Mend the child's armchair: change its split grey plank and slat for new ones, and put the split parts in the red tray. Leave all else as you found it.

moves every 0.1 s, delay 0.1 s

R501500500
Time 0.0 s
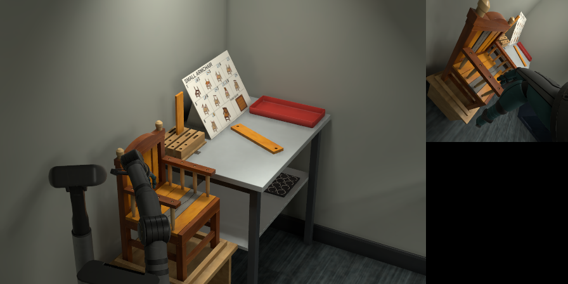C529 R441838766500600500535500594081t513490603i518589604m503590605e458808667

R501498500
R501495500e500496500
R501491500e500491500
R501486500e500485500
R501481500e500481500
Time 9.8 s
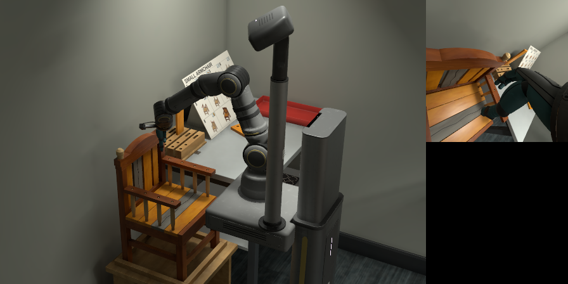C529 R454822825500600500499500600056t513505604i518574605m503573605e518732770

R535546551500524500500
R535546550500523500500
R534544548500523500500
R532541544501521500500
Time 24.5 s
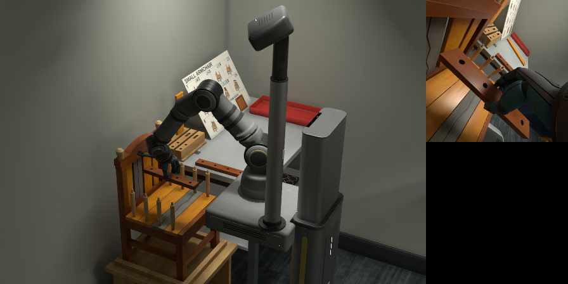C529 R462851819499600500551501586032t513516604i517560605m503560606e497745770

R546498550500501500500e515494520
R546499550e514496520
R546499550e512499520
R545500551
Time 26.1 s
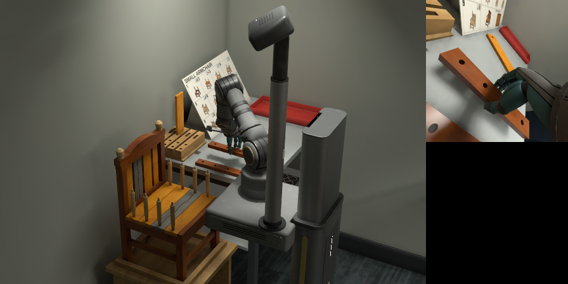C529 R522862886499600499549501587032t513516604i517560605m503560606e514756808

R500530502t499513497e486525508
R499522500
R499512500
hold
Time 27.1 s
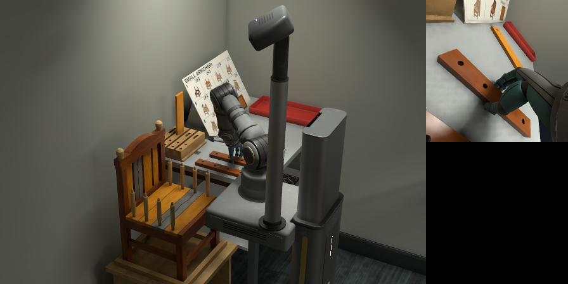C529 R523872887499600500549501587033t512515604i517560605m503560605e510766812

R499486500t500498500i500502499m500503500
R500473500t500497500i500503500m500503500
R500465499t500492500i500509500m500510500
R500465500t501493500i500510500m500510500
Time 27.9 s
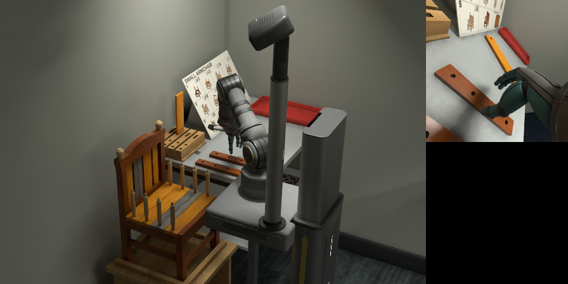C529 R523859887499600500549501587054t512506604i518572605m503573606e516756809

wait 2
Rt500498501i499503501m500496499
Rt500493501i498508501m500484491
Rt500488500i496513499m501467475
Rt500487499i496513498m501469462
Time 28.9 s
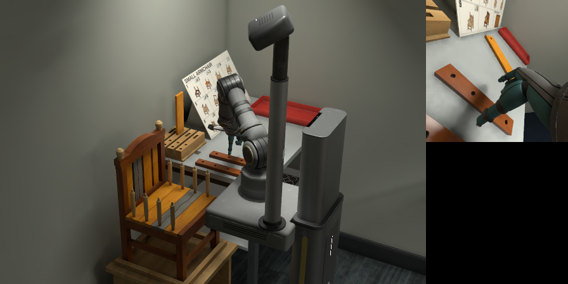C529 R523859887499600500549501587060t512490603i513589604m505537565e516756809

R499499499500499500500t501503501i500498501
R494496496500494500500t501509501i500492501
R487493491500488500500t500511501i500489501
R478489485500481500500t500512501i500488501
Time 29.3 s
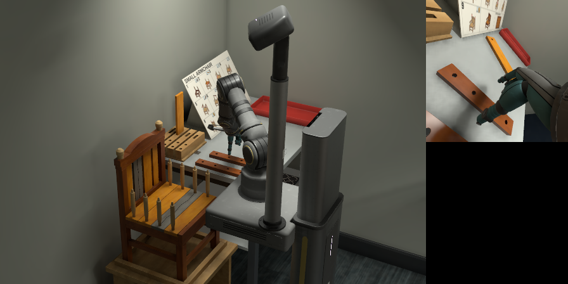C529 R522858887499600500545501589053t513495605i513584605m505537562e516755808

R472486480499476499500t500511500i500492499
R467483476499472499500t500512500i500491499
R463482473500470500500t500511500i500490500
R459484469500469500500t500503500i500496500
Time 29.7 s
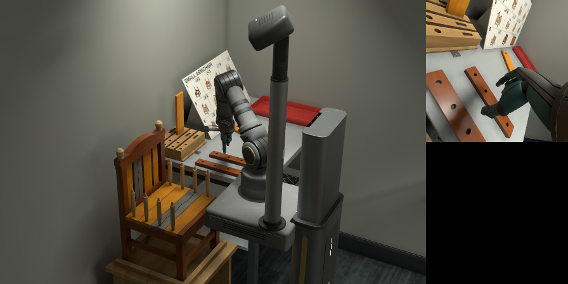C529 R512853880500600499517501599033t513509605i513571605m505537562e514749802

R456488465500469500500t500506500i500493500m500500498
R455494462499469500500t500501500i500497500m500499500
R456501460499469500500t500502500m500500501
R459509461500471500500t500502500i500496500m500500501e478503477
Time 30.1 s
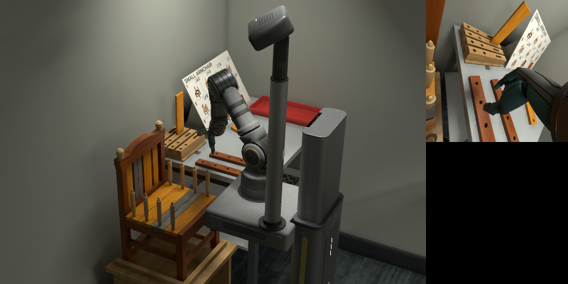C529 R497849867500600499479501598025t513514605i513564605m505537562e509744791

R463514463500474500500t501507499i501491499m500500498e476508480
R470515469500479500500t500501500i500501500m500499500
R477513476499484500500i500503500m500500501
R487509486
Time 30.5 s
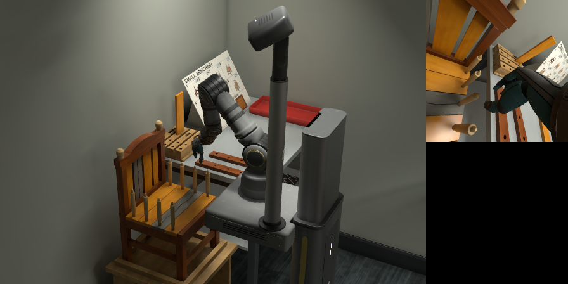C529 R484854854501600500450501587019t513517605i513561605m505536561e501746784

hold
R499501499500499500500
hold
hold
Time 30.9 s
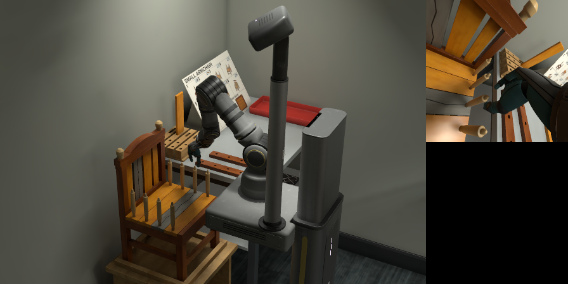C529 R482855852501600499445501584023t513515605i513564605m505537563e499747783

R499507501501500500500i500499500
R499514501
R499519501
R500518501
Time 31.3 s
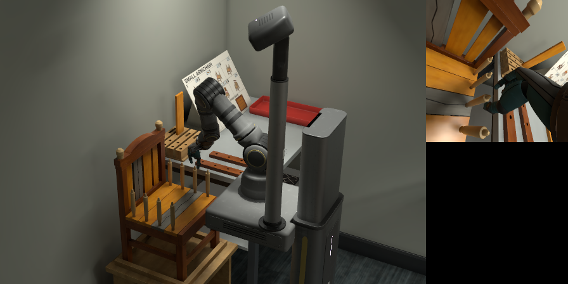C529 R482858852501600500445500584023t513515605i513563605m505537563e497749783

R500517501
R500516500t500501500
R500511500
hold
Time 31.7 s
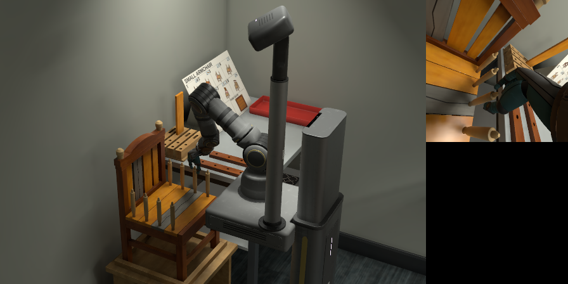C529 R482865852501600500445500584022t513515605i513563605m505537563e493755785

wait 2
Rt500504500i500498500
Rt500506500i500495500
hold
Rt500505500i500495500
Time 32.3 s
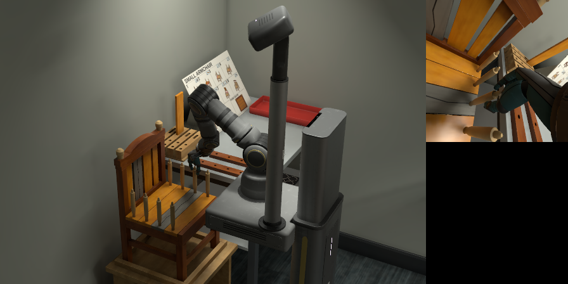C529 R482865852501600500445500584019t513518605i513562605m505537563e493756785

Rt500505500i500495500
Rt500505500i500495500
Rt500505500i500495500
Rt500505500i500495500
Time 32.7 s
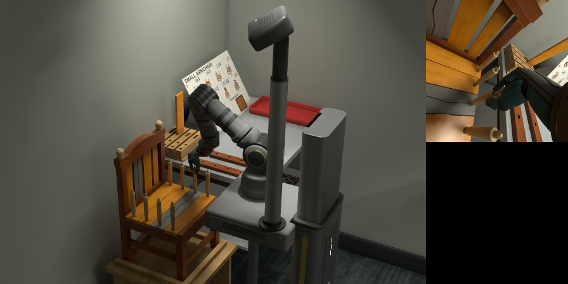C529 R482865852501600500445500584010t513524605i513556605m505537563e493756785

Rt499506500i500495500
Rt500503499i500497499
Rt501508497i501493497m500500498
Rt501512495i502488495m500500497
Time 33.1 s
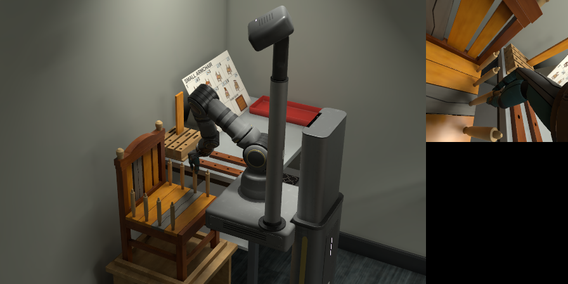C529 R482865852501600500445500584006t513527605i513553606m505537563e493756785

hold
R500500500501500500500t501512496m500500497
Rm500500497
R500496500
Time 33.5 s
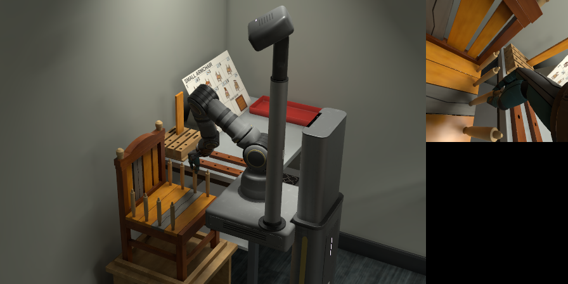C529 R482865852501600501445500584004t513528604i513552605m505537559e492756785

R500492500500500501500m500500497
R500485500
R500481500e511484496
R500477501m500500498e514481494
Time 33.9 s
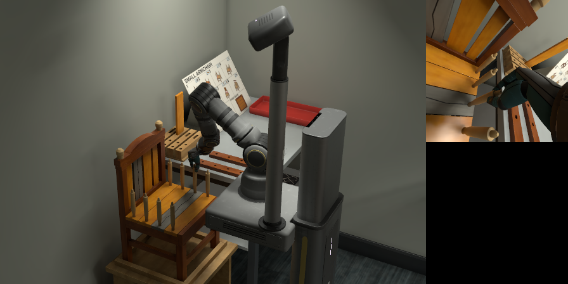C529 R482862852500600501445499584004t513528604i513552605m505537556e493754784

R500476501e516481494
R500477500e518481495
R500478500m500501498e517482496
R500485500e512488498
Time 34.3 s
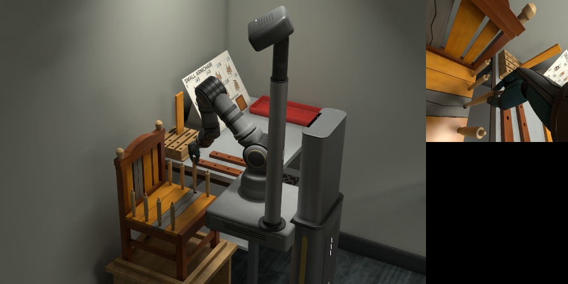C529 R482854852500600501445499584004t513528604i513552605m505537554e499747782

Re506494499
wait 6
R499500500
hold
hold
R498491507499506500500
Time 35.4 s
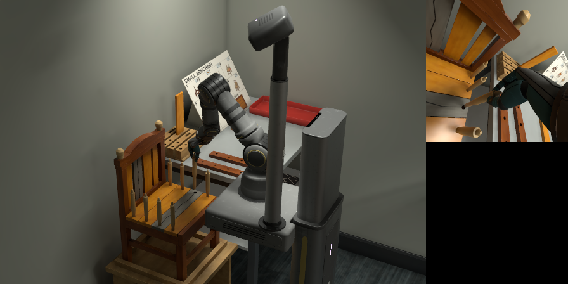C529 R482851852500600501445499584005t513528604i513552605m505538553e502744781

R497482514499511500500
R496477519499514500500
R497479517499512500500
R495481518501511500500e536489520
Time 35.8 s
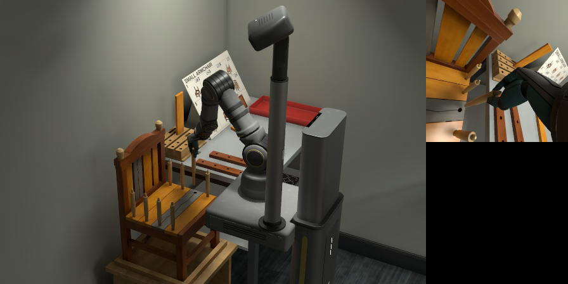C529 R481847855500600500454500589005t513528604i513552605m505538553e507741783

R495479519502510500500e540491522
R495477521501511500500e534495520
R494471529500513500500e527500519
R491465538499513500500
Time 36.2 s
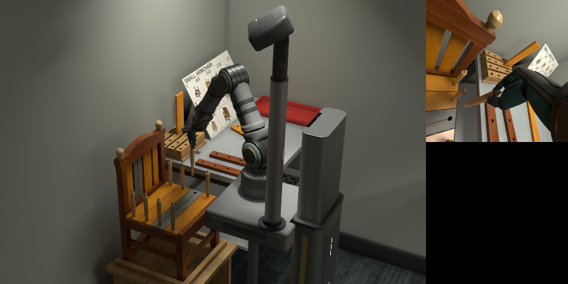C529 R479839862500600501466499594005t513528604i513552605m505538553e520738790

R489463547499510500500
R489464551
R489468554500496501500
R489472556500489501500
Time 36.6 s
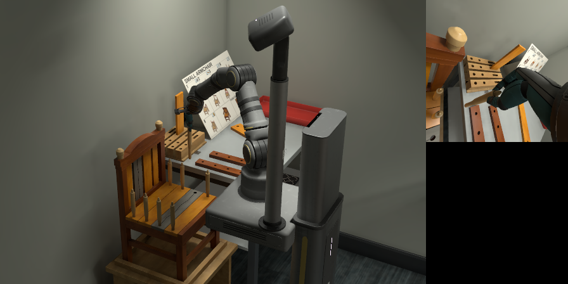C529 R476827877501600500479500598005t513528604i513552605m505538553e525741798

R490477557500483500500
R491484554500482500500
R494499541501485501500
R497512526501490501500
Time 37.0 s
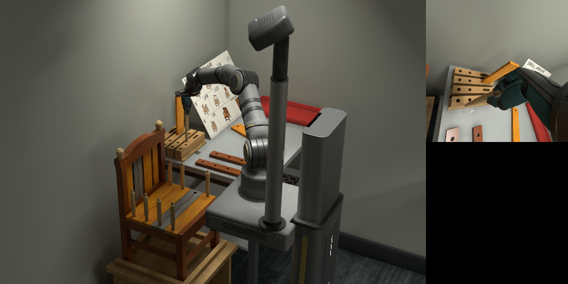C529 R472818896501600499463502593005t513528604i513552605m505538553e528753811

R498518511
R499516504
R499510500
hold
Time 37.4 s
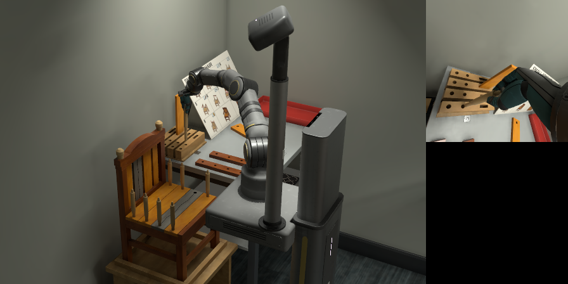C529 R471823903500600499455501589005t513528604i513552605m505538553e528761817

hold
hold
R499503499
R499506498
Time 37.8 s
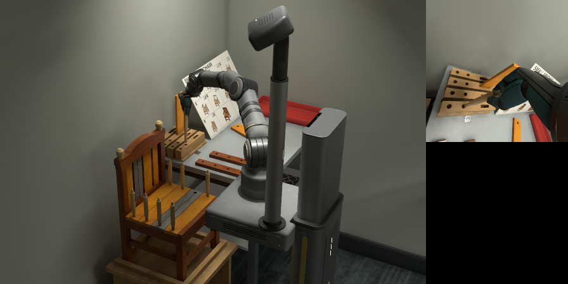C529 R471824903500600500455500589005t513528604i513552605m505538553e528762817

R499509498
R500508499
hold
hold
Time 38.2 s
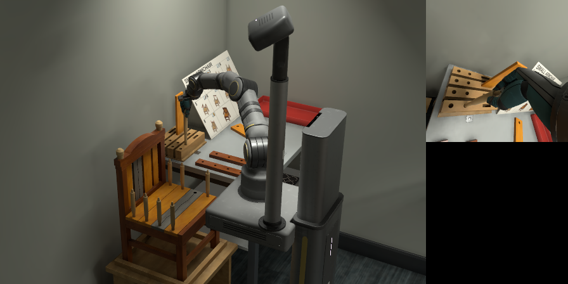C529 R471827903500600500455500589005t513528604i513552605m505538553e528762817

hold
R499503499
R499507498
R499511498
R499513498
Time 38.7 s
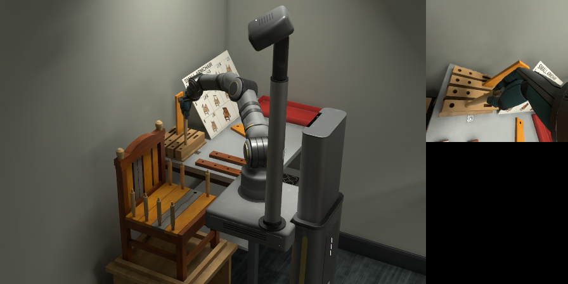C529 R471829902500600500455500589005t513528604i513552605m505538553e527762817

R499514499
R500516500
R500515500
R500513500t502512496i501489497
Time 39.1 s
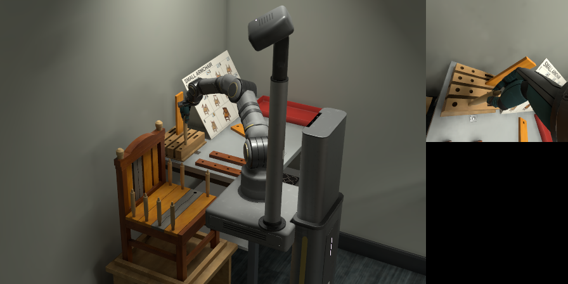C529 R471834902500600500455500589005t513528604i513552605m505538553e527763818

R500507500
hold
hold
R500500500
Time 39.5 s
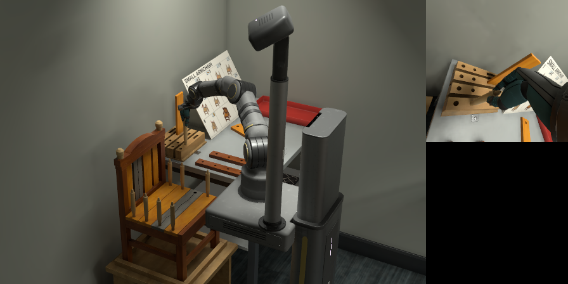C529 R471837902500600500455500589005t514528604i513552605m505538553e526765818

hold
Rt501509497i502491497
Rt500503499i500497499
R500499499t500499500i500501500
R500498499t500499500
Rt500498500i500502500
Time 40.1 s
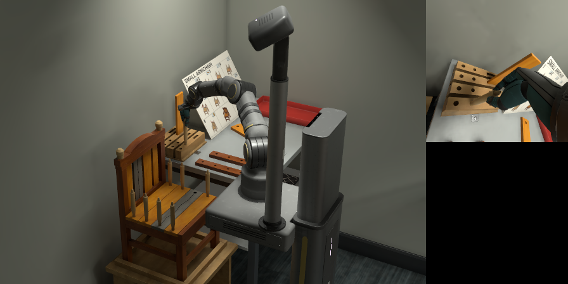C529 R471837902500600500455500589006t514527604i513553605m505538553e526765818

R500497500t500498500i500502500
R500496500t500494500i500506500m500500501
R500487500t500490500i500509500m500501503
R500477500m500498506
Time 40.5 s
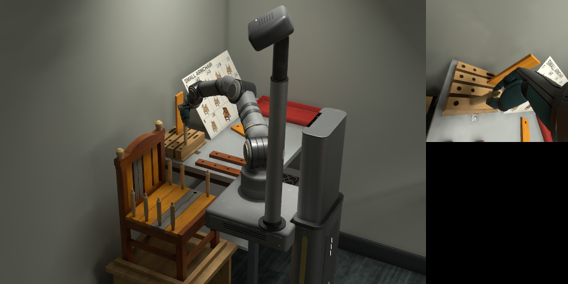C529 R471836902500600500455500589011t513524604i513556605m505538553e526764818

R499466498t499494500m500498506
R499463492500498500500m500499506
R497470471500494500500e514470484
R495484449500489500500t500499500e519461477
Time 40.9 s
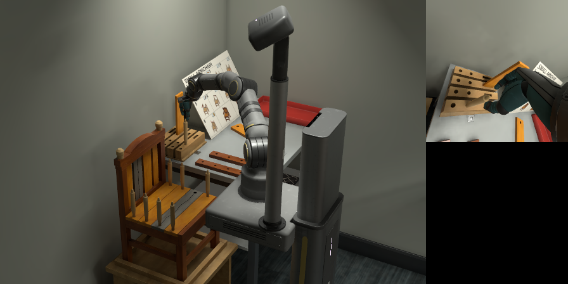C529 R470826901500600500455500589022t513516604i513564605m505536560e528760816

R491501432499486500500m500500501
R489513426499484500500m500500501
R488522425499484499500
R488525426499483499500
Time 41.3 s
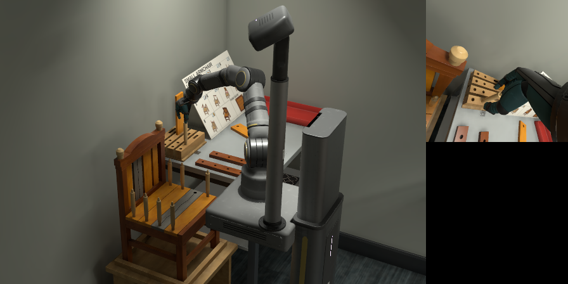C529 R468824881500600500442500582023t513515604i513564605m505537562e533747807

R487527426499483500500
R486528427499483500500
R485529427499484500500
R485529427499485500500
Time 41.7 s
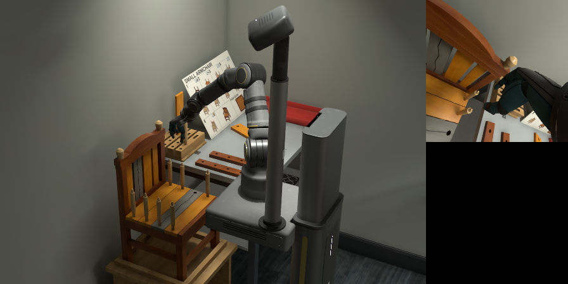C529 R464833855500600500427500568023t513515604i513564605m505537562e532739798

R484529427499485500500
R484528428499485500500
R483527428499486500500
R482526429500487500500
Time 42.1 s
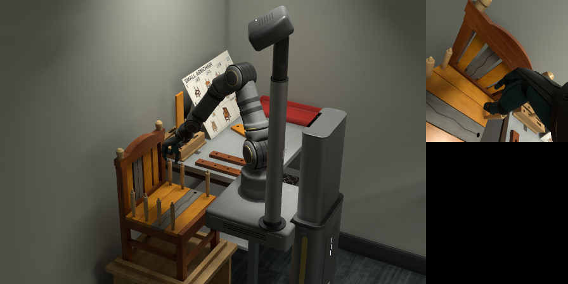C529 R459843829500600500415500553023t513515604i513564605m505537562e522736788

R481524432500488500500
R481521437500489500500
R483517448500491500500
R487512460500493500500
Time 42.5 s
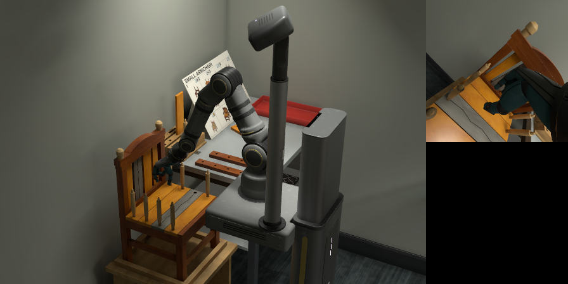C529 R452852805500600500408500540023t513515604i513564605m505537562e511737777

R492507476
hold
hold
hold
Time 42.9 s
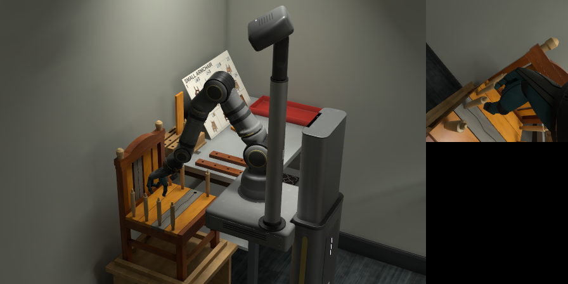C529 R449855794500600500406500534023t513515604i513564605m505537562e506738772

R501506501t500501500i500499500
R502513501500499501500
R502518501
R501519501
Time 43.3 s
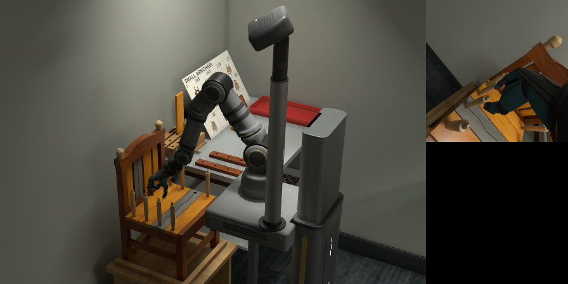C529 R449858794500600500406500534022t513515604i513563605m505537562e505739772

R501518501
R500517501
R500511501
hold
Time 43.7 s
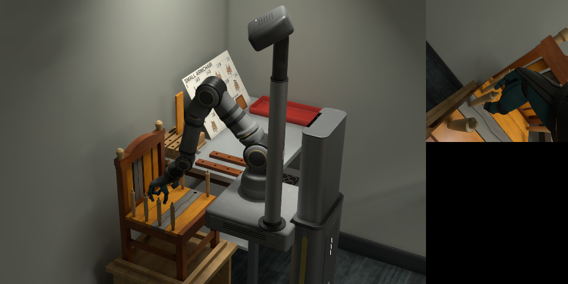C529 R449864794499600500406499533022t513516604i513563605m505537562e499744774

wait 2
R500500500
Rt500503500i500497500
R501500500501501500500t500505500i500495500
R501500500i500495500
